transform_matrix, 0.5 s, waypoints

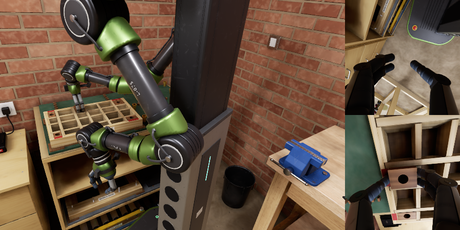R 606 24 932, -4 -6 -100, -94 34 2, 51, tips 0 -33 145, 12 35 146, -12 35 146. L 134 229 834, 20 3 -98, -97 -15 -21, 32, tips 0 25 145, 12 -24 146, -12 -24 146. Base. Camera -417 563 1513, 51 -70 -49, -78 -62 7
right matrix: -0.339 -0.940 -0.041 0.606 -0.938 0.341 -0.062 0.024 0.073 0.017 -0.997 0.932; gripper: 0.051; thumb: 0.000 -0.033 0.145; index: 0.012 0.035 0.146; middle: -0.012 0.035 0.146
left matrix: 0.149 -0.968 0.203 0.134 -0.989 -0.146 0.030 0.229 0.001 -0.205 -0.979 0.834; gripper: 0.032; thumb: 0.000 0.025 0.145; index: 0.012 -0.024 0.146; middle: -0.012 -0.024 0.146
base: 0.000 0.000 0.000

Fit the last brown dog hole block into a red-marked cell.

right matrix: -0.340 -0.940 -0.031 0.605 -0.938 0.341 -0.057 0.017 0.064 0.009 -0.998 0.942; gripper: 0.054; thumb: 0.000 -0.036 0.145; index: 0.012 0.037 0.147; middle: -0.012 0.037 0.146
left matrix: 0.149 -0.968 0.203 0.134 -0.989 -0.145 0.034 0.229 -0.003 -0.206 -0.979 0.834; index: 0.012 -0.025 0.147; middle: -0.012 -0.025 0.147
